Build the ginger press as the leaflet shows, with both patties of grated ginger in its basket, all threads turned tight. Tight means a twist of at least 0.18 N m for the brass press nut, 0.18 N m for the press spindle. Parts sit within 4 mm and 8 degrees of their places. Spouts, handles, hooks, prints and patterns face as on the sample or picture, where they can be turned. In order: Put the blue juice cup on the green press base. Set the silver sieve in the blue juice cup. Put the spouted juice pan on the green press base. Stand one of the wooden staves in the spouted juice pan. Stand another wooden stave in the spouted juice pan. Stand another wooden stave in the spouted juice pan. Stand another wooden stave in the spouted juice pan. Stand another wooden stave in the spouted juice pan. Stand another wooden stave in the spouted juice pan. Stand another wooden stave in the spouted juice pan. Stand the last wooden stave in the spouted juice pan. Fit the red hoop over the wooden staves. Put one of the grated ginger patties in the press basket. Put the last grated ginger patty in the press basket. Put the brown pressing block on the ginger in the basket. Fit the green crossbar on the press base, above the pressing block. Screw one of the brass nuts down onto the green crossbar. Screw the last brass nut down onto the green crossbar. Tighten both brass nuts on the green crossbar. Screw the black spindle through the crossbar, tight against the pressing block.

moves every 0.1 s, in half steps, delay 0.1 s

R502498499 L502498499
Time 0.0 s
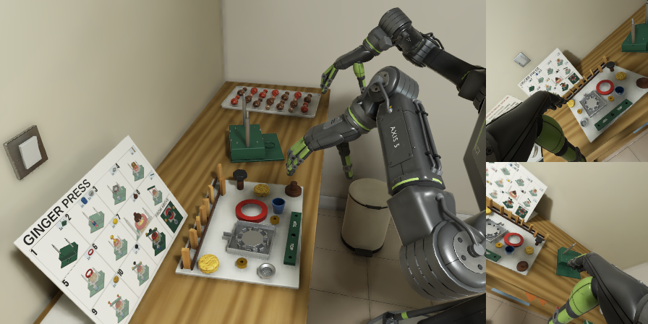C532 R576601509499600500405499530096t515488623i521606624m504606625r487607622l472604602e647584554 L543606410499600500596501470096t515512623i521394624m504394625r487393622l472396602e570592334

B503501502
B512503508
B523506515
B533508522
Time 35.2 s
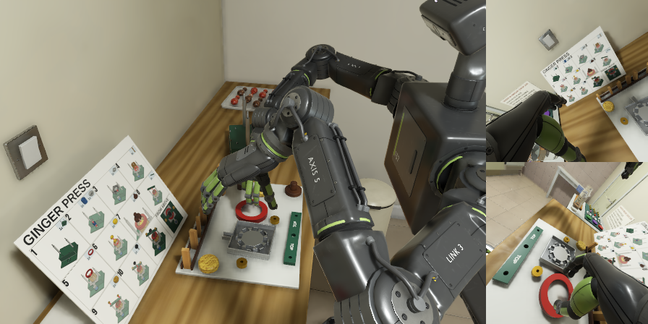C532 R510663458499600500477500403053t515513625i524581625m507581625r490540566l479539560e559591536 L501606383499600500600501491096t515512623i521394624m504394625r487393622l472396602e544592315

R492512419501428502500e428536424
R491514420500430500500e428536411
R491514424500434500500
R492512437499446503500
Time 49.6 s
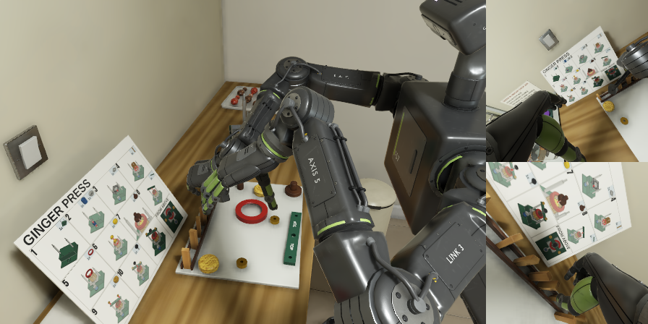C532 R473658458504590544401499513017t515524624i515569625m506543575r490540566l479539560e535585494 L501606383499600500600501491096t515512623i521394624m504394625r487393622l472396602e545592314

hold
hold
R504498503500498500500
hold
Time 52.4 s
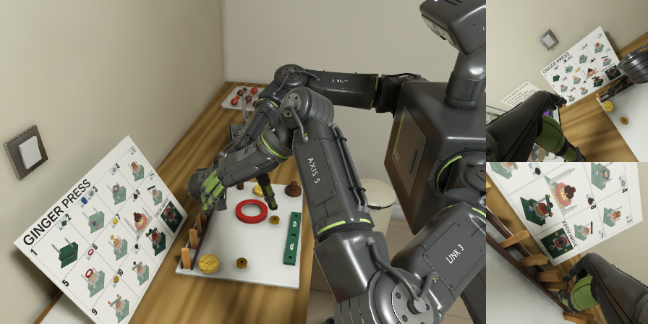C532 R473664458507590543401499517006t515532624i516560625m507544567r491540559l479539553e535590492 L501606383499600500600501491096t515512623i521394624m504394625r487393622l472396602e545592314

R504484503
R502468504m500500497e502476499
R503450505
R506432517m500501498r499501499l500501499
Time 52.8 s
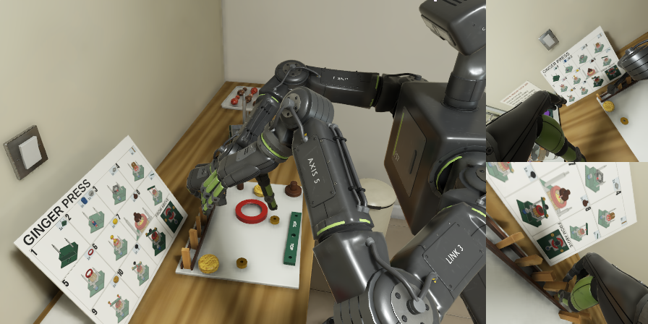C532 R473658458506590543401499517006t515532624i516560625m507544564r491541557l479540552e535585493 L501606383499600500600501491096t515512623i521394624m504394625r487393622l472396602e544592314

R509420540500498500500
R513418565500496500500
R518422585500494500500e541450580
R520430597500494500500r500502499l500501500e548458586
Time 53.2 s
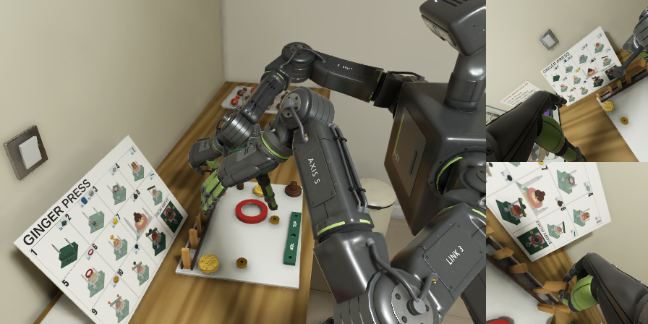C532 R475641471505590543401499514006t515532624i516560625m507545563r490541557l479541551e541574507 L501606383499600500600501491096t515512623i521394624m504394625r487393622l472396602e544592315

R521442604499494498500e555470586
R523452607499494498500e562482587
R525460611500494500500e568490585
R527466614500494500500e572498580
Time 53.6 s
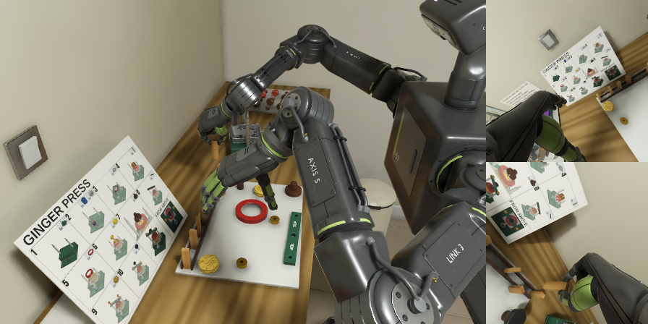C532 R479630494503590543400499509006t515532624i516560625m507545563r490543556l478542551e555570527 L501606383499600500600501491096t515512623i521394624m504394625r487393622l472396602e545592314

R528474613500492500500e574508575
R529478615500492500500e577512568
R529484615500494500500e578516561
R531490614500494500500e577524555
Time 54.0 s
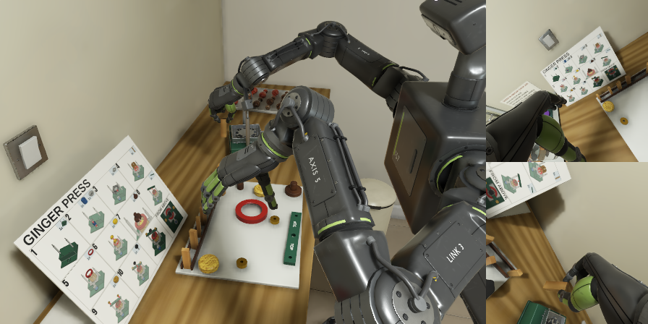C532 R485626520501591542400499503006t515532624i516560625m507545563r490543556l478542551e572572542 L501606383499600500600501491096t515512623i521394624m504394625r487393622l472396602e545592314

R533494613500492500500e575528547
R535500612502492499500e574530539
R537504613503494501500e571534534
R538512611501494502500e568536528
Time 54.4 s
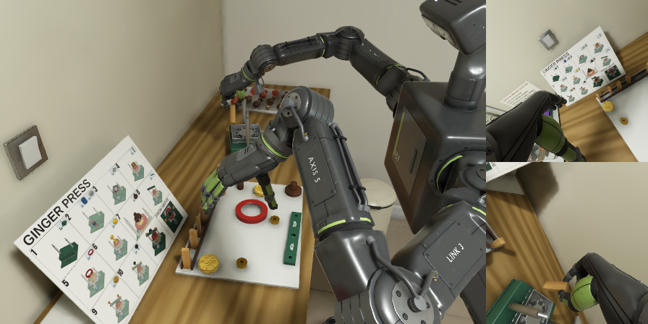C532 R492626545498590543400499498006t515532624i516560625m507545563r490543556l478542551e589579552 L501606383499600500600501491096t515512623i521394624m504394625r487393622l472396602e544592314

R539520608500492500500e560534521
R537534600500494500500e550532515
R530548586501494502500
R523560562
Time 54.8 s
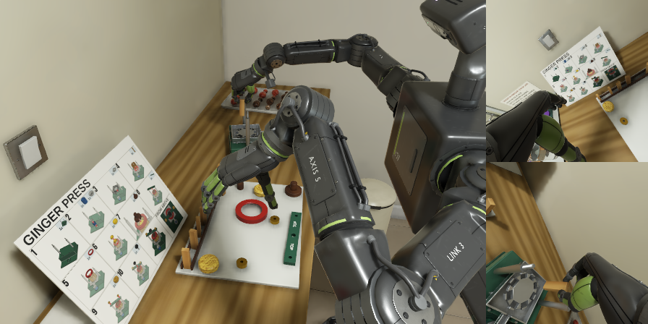C532 R499634568496590542400499493006t515532624i516560625m507545563r490543556l478542551e601586556 L502606383499600500600501491096t515512623i521394624m504394625r487393622l472396602e544592314

R512560537502498499500
R504550516
R499532503
R501516497
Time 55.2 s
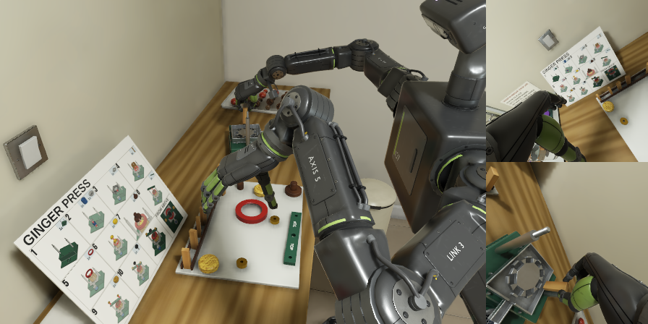C532 R500645573496590543400499492006t515532624i516560625m507545563r490543556l478542551e601589556 L501606383499600500600501491096t515512623i521394624m504394625r487393622l472396602e545592314

R503504496
hold
hold
hold
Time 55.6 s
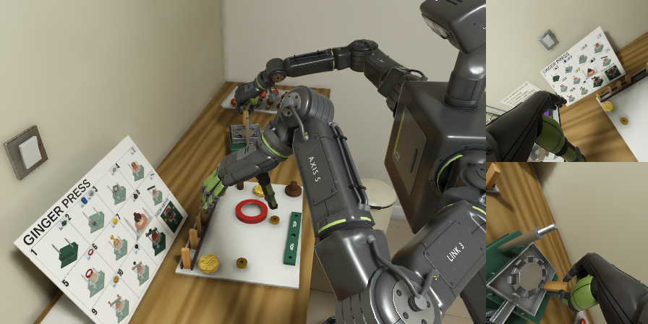C532 R500646573496590543400499492006t515532624i516560625m507545563r490543556l478542551e601589556 L501606383499600500600501491096t515512623i521394624m504394625r487393622l472396602e545592314

hold
hold
R501496493
hold
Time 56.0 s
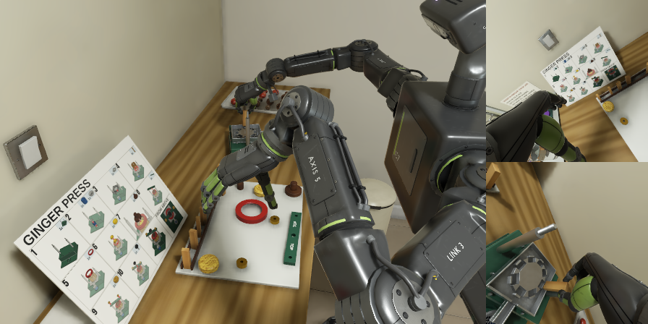C532 R500646573496590543400499492006t515532624i516560625m507545563r490543556l478542551e601589556 L501606383499600500600501491096t515512623i521394624m504394625r487393622l472396602e544592314

hold
R501496497
hold
hold
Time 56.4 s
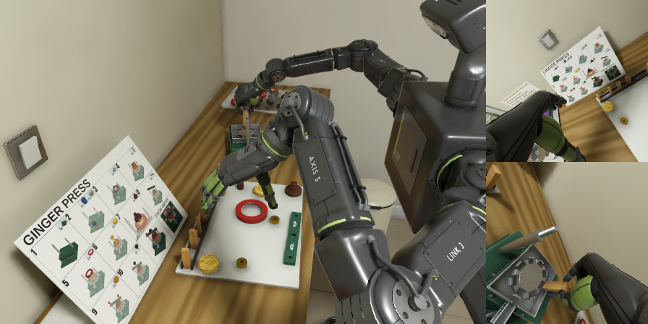C532 R500646573496590543400499492006t515532624i516560625m507545563r490543556l478542551e601589556 L501606383499600500600501491096t515512623i521394624m504394625r487393622l472396602e544592314

R502496495499502498500
R504498489502504495500
R504500489
R503506492
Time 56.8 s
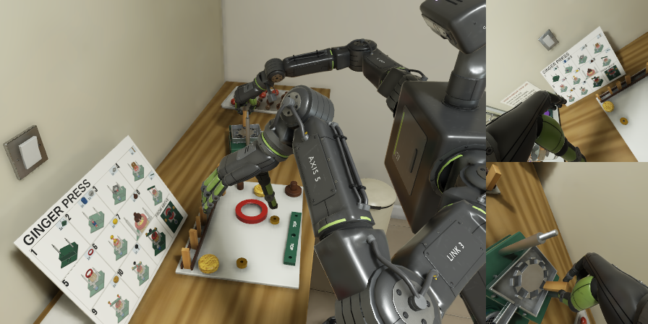C532 R500646571499590544400502494006t515532624i516560625m507545563r490543556l478542551e600588556 L501606383499600500600501491096t515512623i521394624m504394625r487393622l472396602e544592314

R503510496
R502510499
R502510499
R503512496
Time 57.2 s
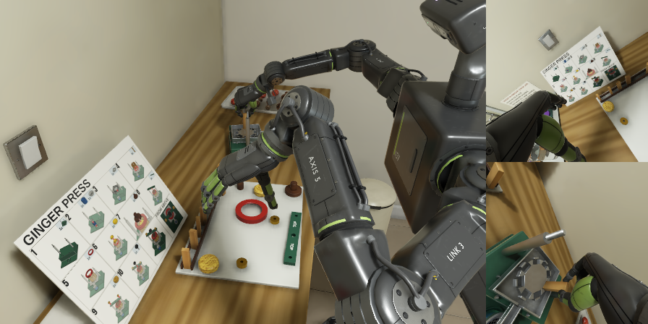C532 R500649571499590544400502494006t515532624i516560625m507545563r490543556l478542551e599589556 L501606383499600500600501491096t515512623i521394624m504394625r487393622l472396602e544592314

R503508496
Rt502515496i502487496
hold
hold
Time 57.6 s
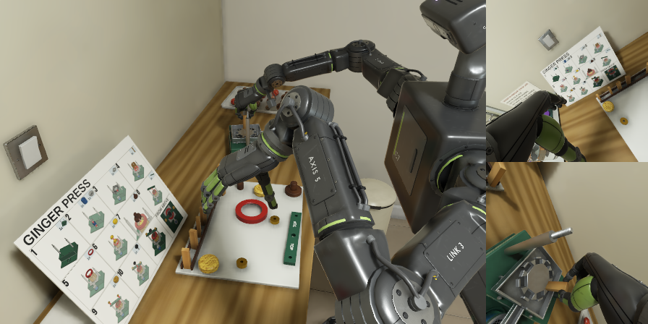C532 R500651571499590544400502494006t515532624i515561626m507545563r490543556l478542551e599589556 L501606383499600500600501491096t515512623i521394624m504394625r487393622l472396602e544592314

hold
hold
hold
R502498499
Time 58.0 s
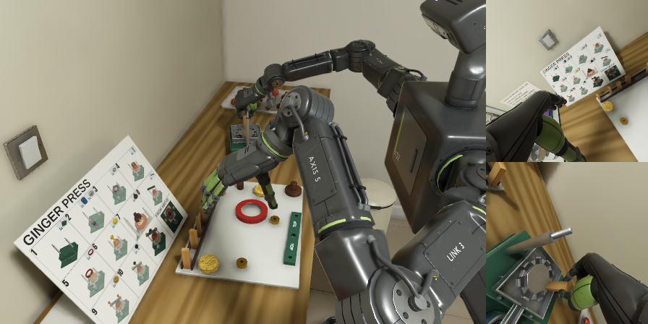C532 R500651571499590544400502494006t515532624i515561626m507545563r490543556l478542551e599589556 L501606383499600500600501491096t515512623i521394624m504394625r487393622l472396602e544592314

hold
hold
Rt501509497i501490497
R502496499t500502499i500498499
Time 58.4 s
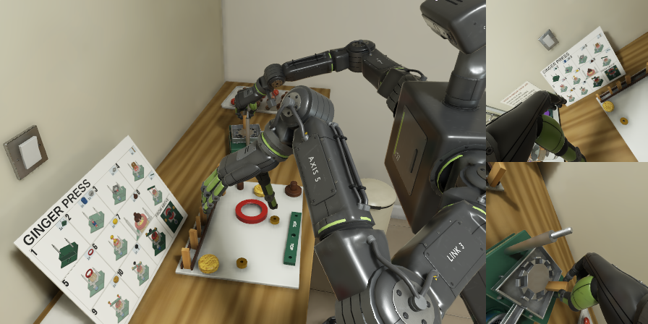C532 R500651571499590544400502494006t515532624i515561626m507545563r490543556l478542551e599589556 L501606383499600500600501491096t515512623i521394624m504394625r487393622l472396602e544592314

Rt500498500i500502500
Rt500497500i499504500
Rt500494500i499507500m500500501r500499501l500500501
Rt500494500i500506500m500500502r500498503l500498503
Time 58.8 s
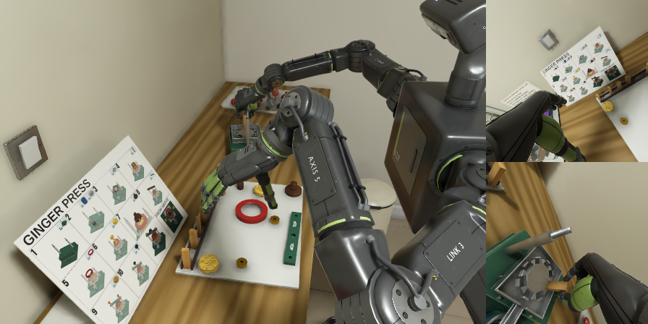C532 R500651571499590544400502494011t515529624i515565626m507545563r490543556l478542551e599589556 L501606383499600500600501491096t515512623i521394624m504394625r487393622l472396602e544592314

Rt500496500i500504500m500499507r500499503l501497504
Rt500499500i500501500m500499505r500498506l500499504
R503492496t500499500m499500506r500500504l500500502
R503482496r500499503l500500502
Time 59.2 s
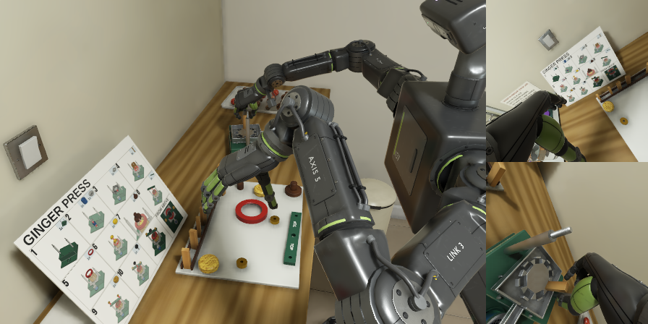C532 R500650571499590544400502494017t515525624i515569626m507544569r490541562l478540556e599589556 L501606383499600500600501491096t515512623i521394624m504394625r487393622l472396602e544592314

R500472496m500501503r500500502
R495464494498502501500m500500502r500500502l500500502
R482464482496506502500m500500502r500500502
R467472465496510504500m500500502r500500502l500500502
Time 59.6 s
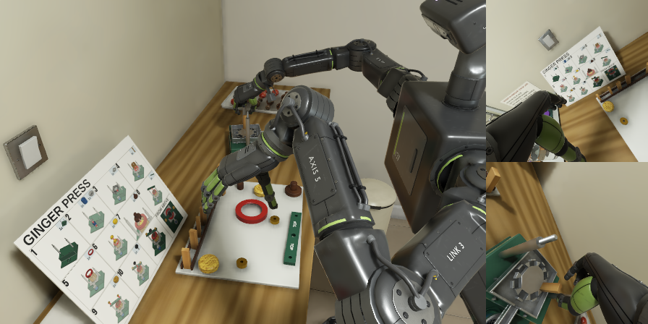C532 R499644570499591542400501496017t515524624i515569626m506544572r490541564l478540558e598588556 L502606383499600500600501491096t515512623i521394624m504394625r487393622l472396602e544592314

R454484445492516506500m500500502l501500501
R448494423489522510500r500500501
R448500407488528511500l501499501e432478476
R453506398486530512500
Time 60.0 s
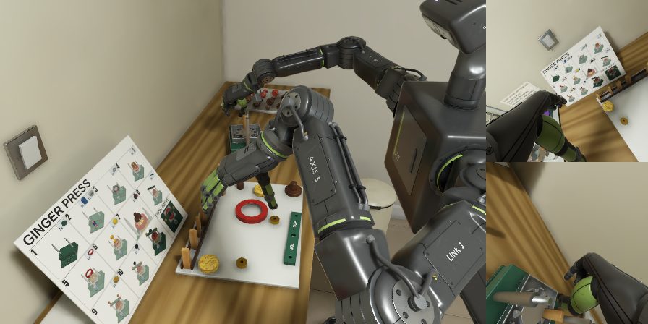C532 R488643554499594535401495512017t515524624i515569626m506544574r490541566l479540559e586584552 L501606383499600500600501492096t515512623i521394624m504394625r487393622l472396602e544592314

R461508392486532512500
R471510389485534510500
R474510387485536510500e427496458
R481510387485536510500e426494452
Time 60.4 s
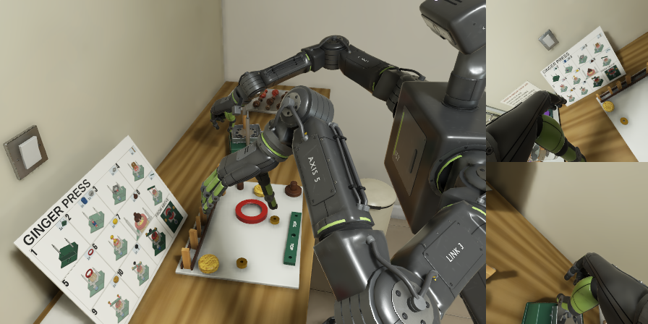C532 R480646530499597524408490537017t515524624i515569626m506544574r490541566l479539560e570583544 L501606383499600500600501491096t515512623i521394624m504394625r487393622l472396602e544592314

R486510384485536510500e428496447
R489512386484536508500e426502439
R492514387483538506500
R494514386485538505500
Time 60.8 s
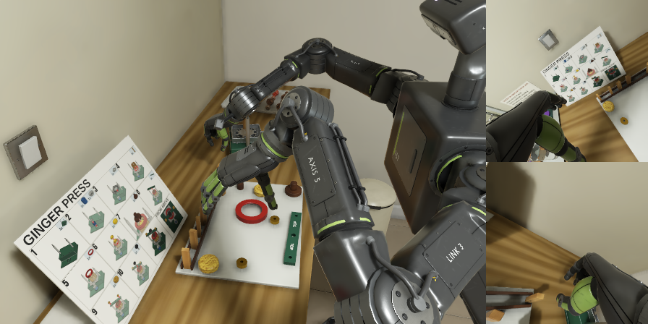C532 R477649504498599513422491562017t515524624i515569626m506544574r490541566l479539560e555583531 L501606383499600500600501491096t515512623i521394624m504394625r487393622l472396602e544591314

R495516388486536503500
R496516399486534503500e441516420
R496518412487532502500e454514427
R497518432489526501500
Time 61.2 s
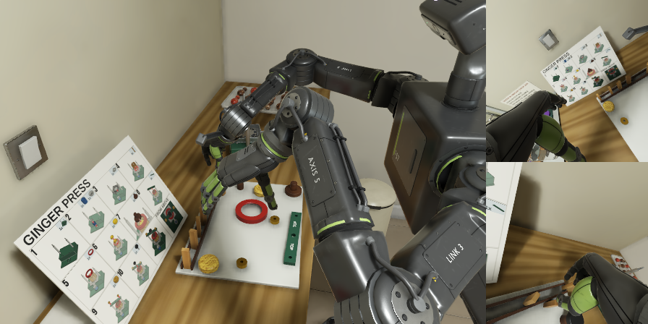C532 R476653481499600503441497581017t515524624i515569626m506544574r490541566l479539560e543587515 L501606383499600500600501491096t515512623i521394624m504394625r487393622l472396602e544592314

R497518454494516501500
R499516476496508502500
R500512491498504501500
hold
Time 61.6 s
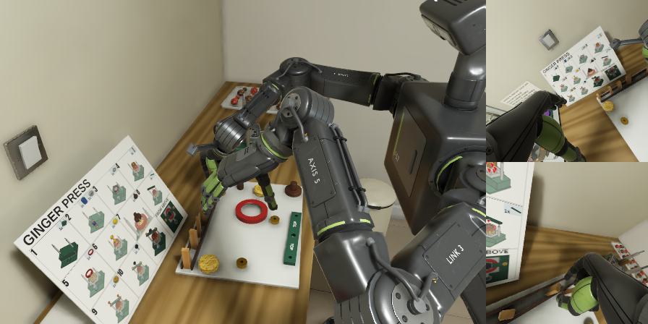C532 R475657474498600500448499586017t515524624i515569626m506544574r490541566l479539560e539590508 L501606383499600500600501491096t515512623i521394624m504394625r487393622l472396602e544592314

hold
hold
hold
hold
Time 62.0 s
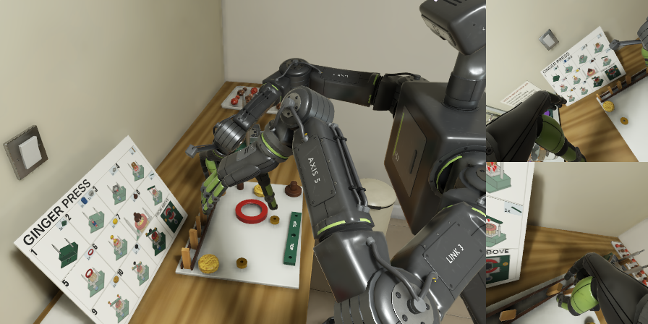C532 R475657474498600500448499586017t515524624i515569626m506544574r490541566l479539560e539590508 L501606383499600500600501491096t515512623i521394624m504394625r487393622l472396602e545592314

R502498504
hold
hold
hold
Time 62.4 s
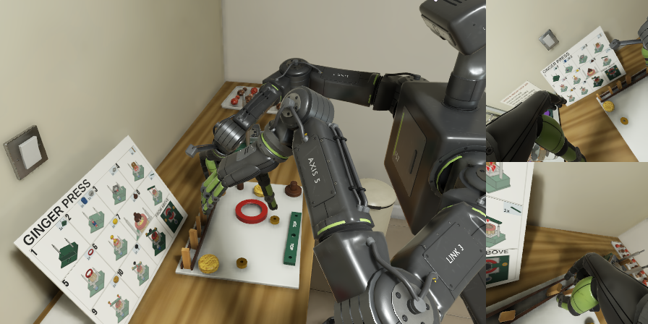C532 R475657474498600500448499586017t515524624i515569626m506544574r490541566l479539560e539590508 L501606383499600500600501491096t515512623i521394624m504394625r487393622l472396602e545592314

R503504501498502501500
R501510502
R501520502500502500500
R502526499500504500500t500503500i500497499
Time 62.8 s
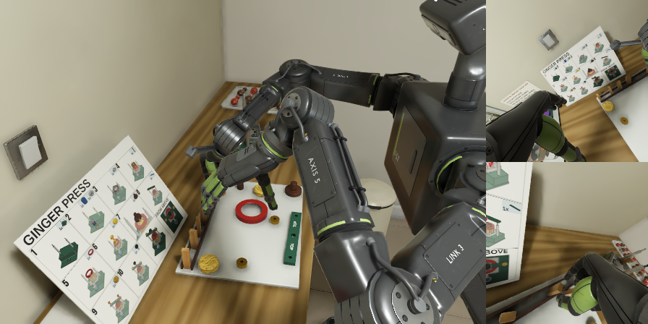C532 R475660474498600499449500586017t515524624i515569626m506544574r490541566l479539560e539592508 L501606383499600500600501491096t515512623i521394624m504394625r487393622l472396602e545592314

R502524499t501504500i501494499
R503516501t500503500i500497500
R503506501t500503499i500496499
Rt500499500i500501500
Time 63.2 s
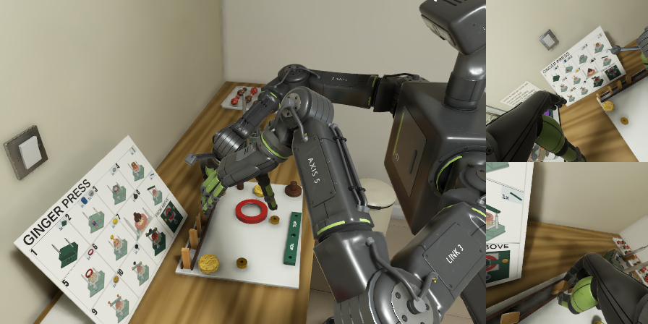C532 R475664474498600499451500587012t515528624i515565625m506544574r490541566l479539560e539594507 L501606383499600500600501491096t515512623i521394624m504394625r487393622l472396602e545592314

Rt500500501
Rt500502501i500498501
Rt500504500
Rt500506500i500496500
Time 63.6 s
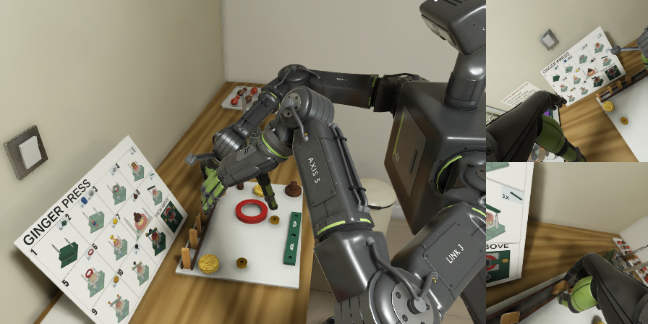C532 R475664474498600499451500587009t515530625i515564626m506544574r490541566l479539560e539594507 L501606383499600500600501491096t515512623i521394624m504394625r487393622l472396602e545592314

Rt500505500i501494500
Rt500501500i500498500
Rt500505498i501493498m500500499l500500499
Rt501511496i502488495m500500497r500500497l500500497
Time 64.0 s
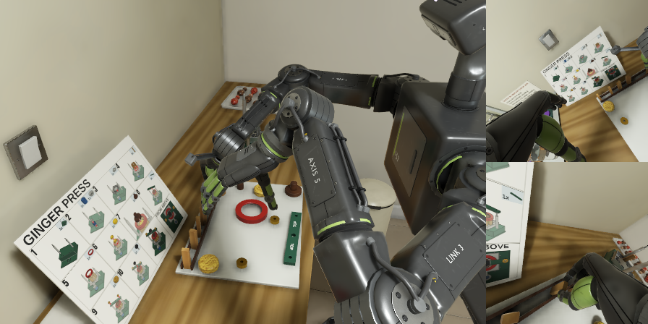C532 R475664474498600499451500587007t515531625i516562626m506544574r490541566l479539559e539594507 L501606383499600500600501491096t515512623i521394624m504394625r487393622l472396602e545592314

Rt501515495i502485495l501500497
Ri502487495m500500497r500500497
Ri502487496m500500497r500500497l501501497
Rm500500497
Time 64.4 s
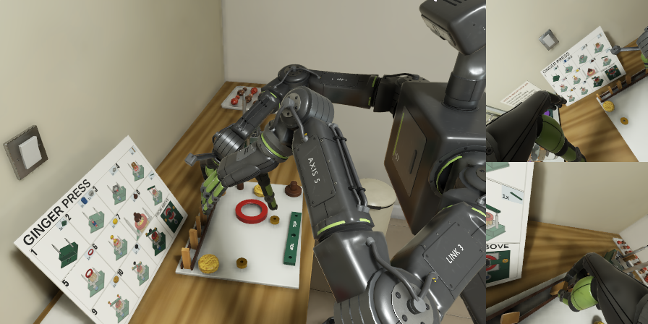C532 R475664474498600499451500587005t515532624i516561625m506544571r490540562l479539556e539594507 L501606383499600500600501491096t515512623i521394624m504394625r487393622l472396602e545592314

Rm500500497r500500497
Ri502486495m500500497r500500497l500500498
hold
R503488501m500500497r500501497l500500498
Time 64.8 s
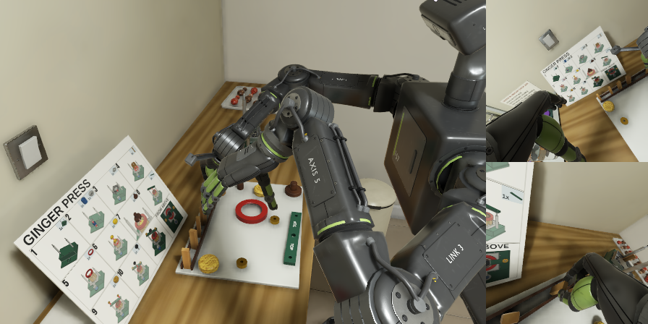C532 R475664474498600499451500587005t515532624i516561625m507544567r490540559l479540553e539594507 L501606383499600500600501491096t515512623i521394624m504394625r487393622l472396602e545592314

R502476504
R500458509500498500500t502514496m500500497l500501499e504476507
R497446517e505468511
R493444544500492500500m500501498r499501499l500501499e515468530
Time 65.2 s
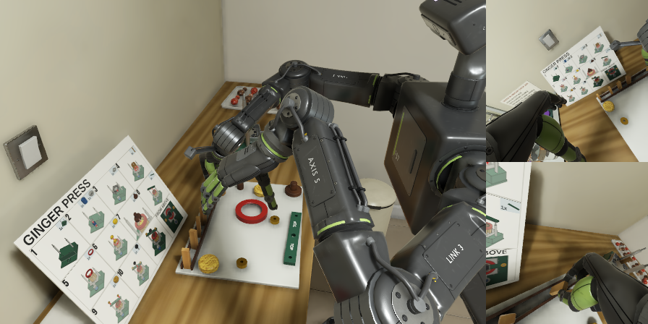C532 R474656476498600499450500587006t515532624i516561625m507544564r490541557l479541552e540589509 L501606383499600500600501491096t515512623i521394624m504394625r487393622l472396602e545591314

R490450573500486500500e529474553
R493458600500480500500e542478570
R496462616500472500500e554482580
R503464622500466500500e569488588
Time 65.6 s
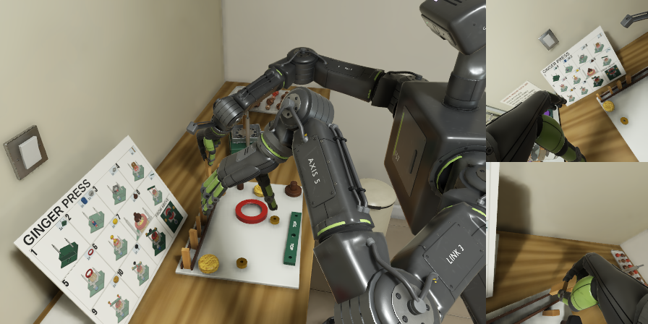C532 R472646496499600499437500578006t516532624i516561625m507545563r490542556l478541551e549584524 L501606383499600500600501491096t515512623i521394624m504394625r487393622l472396602e545592314

R514464621498462501500e577494586
R524462618500456500500e589494583
R531462614501450502500e594502575
R538462611501446502500e596508566
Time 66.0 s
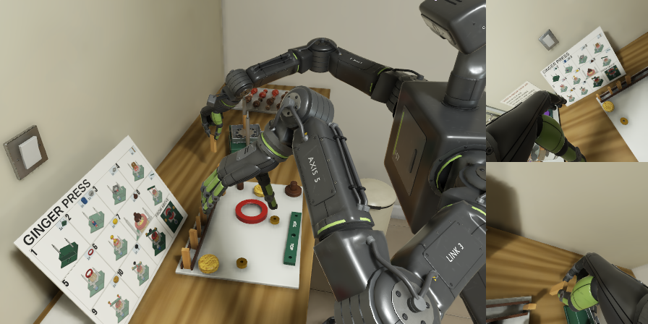C532 R476639522499600499415500553006t516532624i516561625m507545563r490542556l478541551e568583542 L501606383499600500600501491096t515512623i521394624m504394625r487393622l472396602e545592314

R548462608501444502500e595510555
R558470601501442502500
R567484592500442500500
R570508572503450501500
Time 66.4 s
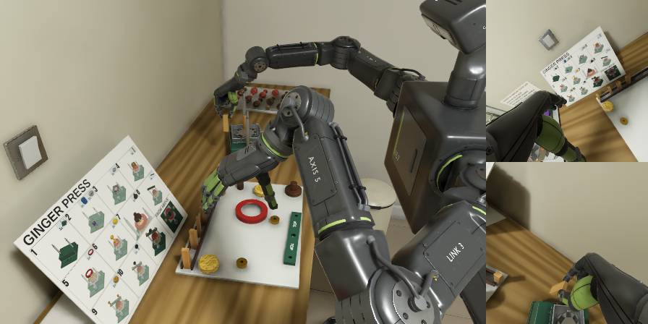C532 R488633544498600498401499514006t516532624i516561625m507545563r490542556l478541551e589587553 L501606383499600500600501491096t515512623i521394624m504394625r487393622l472396602e545592314

R567532549503462501500
R559546528502476499500
R547548512500488500500
R533540503500494500500
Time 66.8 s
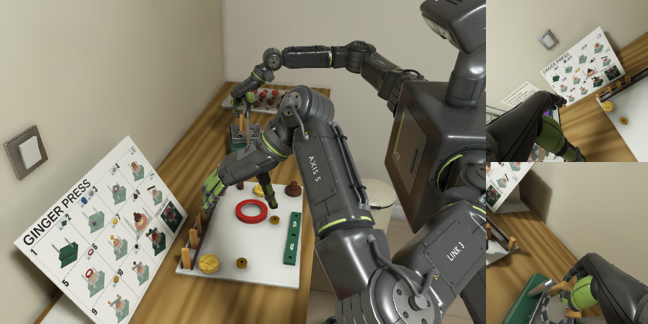C532 R500642553498600499400498494006t516532624i516561625m507545563r490542556l478541551e601591556 L501606383499600500600501491096t515512623i521394624m504394625r487393622l472396602e545592314

R520526499
R510510497
hold
hold
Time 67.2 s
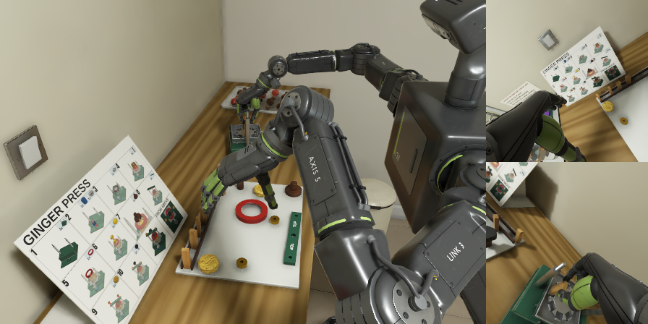C532 R503646553498600499400498493006t516532624i516561625m507545563r490542556l478541551e603592556 L501606383499600500600501491096t515512623i521394624m504394625r487393622l472396602e544592314

hold
hold
R501496497
R500496496
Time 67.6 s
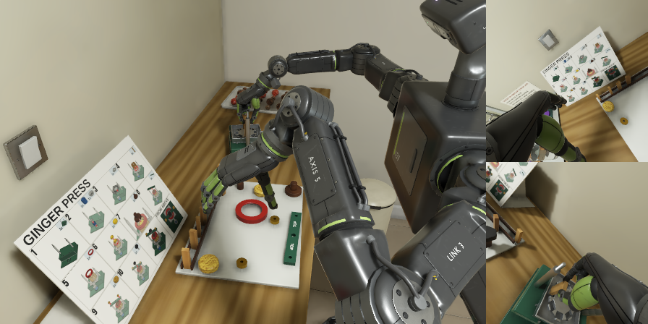C532 R503646553498600499400498493006t516532624i516561625m507545563r490542556l478541551e603592556 L501606383499600500600501491096t515512623i521394624m504394625r487393622l472396602e544592314

hold
hold
hold
R500498504501502497500
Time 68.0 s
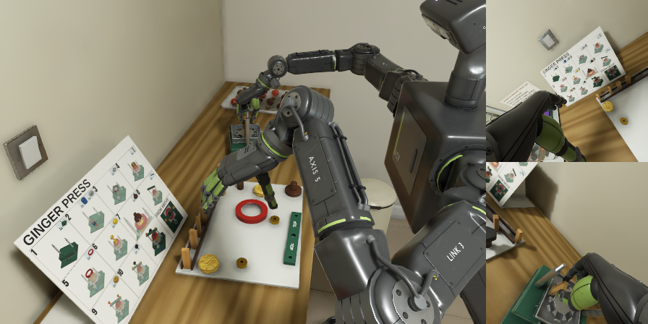C532 R502646553498600499400498493006t516532624i516561625m507545563r490542556l478541551e603592556 L501606383499600500600501491096t515512623i521394624m504394625r487393622l472396602e544592314

R501498511500504496500
R499502507500504496500
R501506502
R504510498
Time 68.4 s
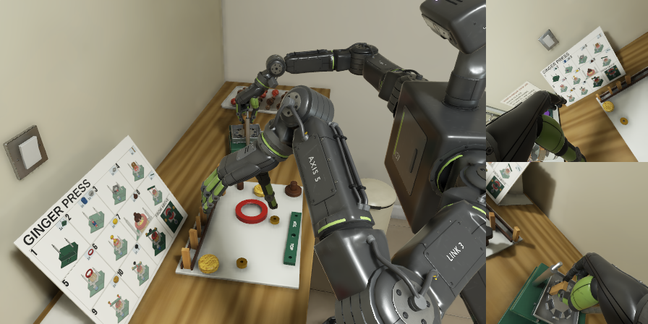C532 R502647554501600499400501495006t516532624i516561625m507545563r490542556l478541551e601592556 L501606383499600500600501491096t515512623i521394624m504394625r487393622l472396602e544592314

R504510498
R502510499
R501510497
R503506496
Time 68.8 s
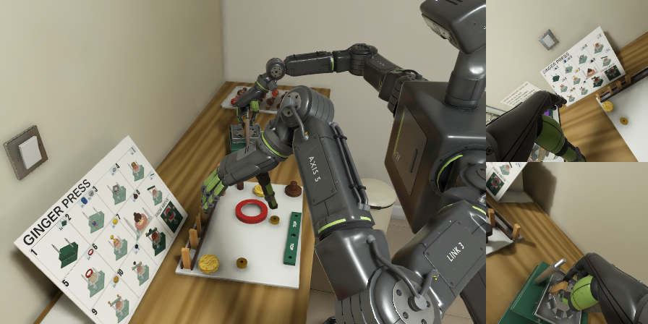C532 R502650554501600499400501495006t516532624i516561625m507545563r490542556l478541551e601593556 L501606383499600500600501491096t515512623i521394624m504394625r487393622l472396602e544592314

hold
hold
hold
hold
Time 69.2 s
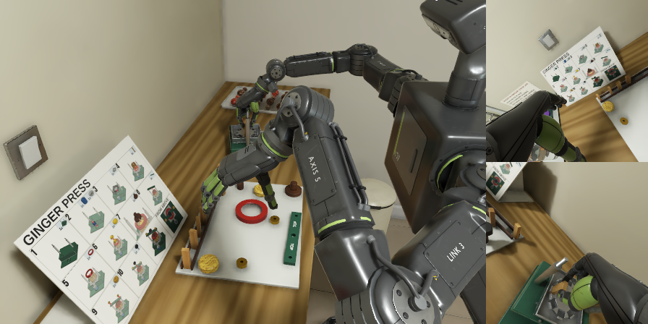C532 R502650554501600499400501495006t515532624i516561625m507545563r490542556l478541551e601593556 L501606383499600500600501491096t515512623i521394624m504394625r487393622l472396602e544592314

R502496499t502511497i501490497r500501499l500501500
Rt500504499i500497499r500501500l500501500
R501496497t500499500i500501500r500499500l500499500
Rt500497500i500503500r500499500l500499500
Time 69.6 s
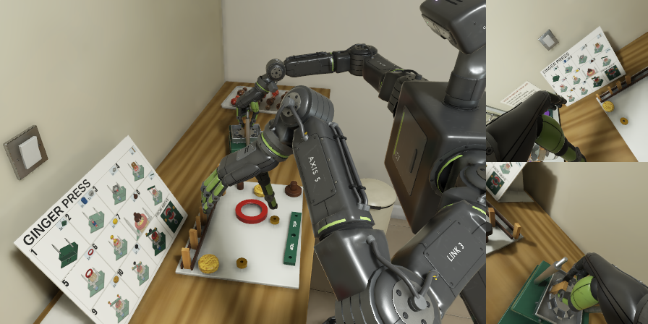C532 R502650554501600499400501495007t516532624i515562625m507545563r490542556l478542551e601593556 L501606383499600500600501491096t515512623i521394624m504394625r487393622l472396602e544592314

Rt500495500i500504500
Rt500494500i500506500m500498503r500500503l501499504
Rt500496500i500504500m500499503r500499504l501499503
Rm500499508r500499507l501499506
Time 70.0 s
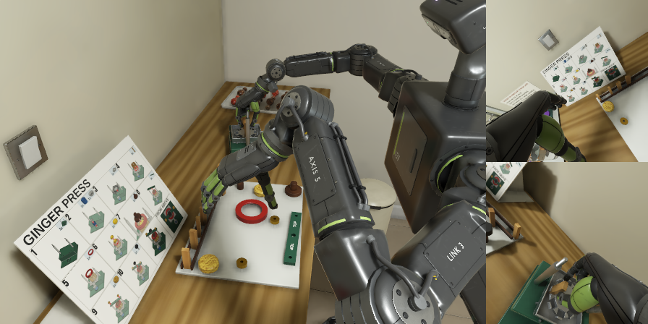C532 R502650554501600499400501495015t515526624i516568625m507544565r490541559l478540554e601593556 L501606383499600500600501491096t515512623i521394624m504394625r487393622l472396602e544592314

R502494499t500502500i500499500m500500509r500499507l501499506
R502486499t500507499i500494499m500500507r500500505l501500504
R501478497t500501500i499500500m499500504r500500503l500500503
R498468496t500505499i500495499m500500501l500500501
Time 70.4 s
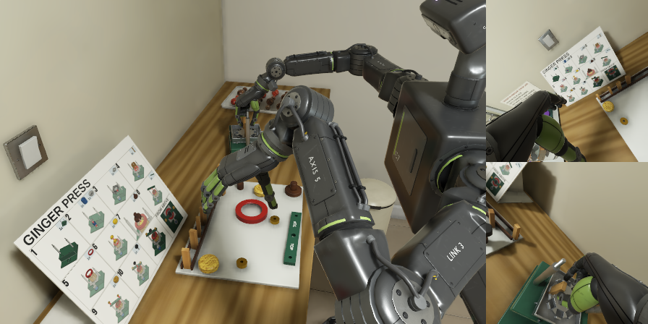C532 R502648554501600499400501495010t515530624i515565625m507544573r490540565l479539559e601592556 L501606383499600500600501491096t515512623i521394624m504394625r487393622l472396602e544592314

R490462494t500499500i500501500m500500501
R468460485500504500500t500505499i501494499m500500499r500500499l500500499
R446466473500508500500t500498501i500502501m500500501r500500501l501500500e449478488
R434484453500514500500
